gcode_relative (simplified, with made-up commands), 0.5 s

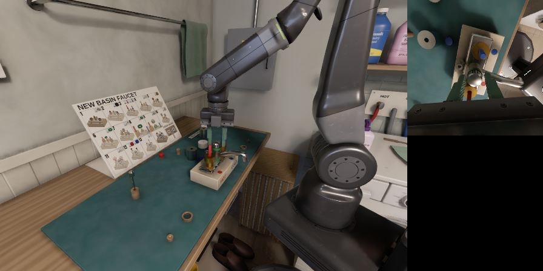R 382 153 137, 0 0 -100, -70 -71 0, 38. Base. Camera -89 521 441, 76 -50 -42, -55 -83 0

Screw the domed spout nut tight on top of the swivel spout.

G91 G1 X0.2 Y0.0 Z0.1 A0.0 B0.2 C58.6 S37.8
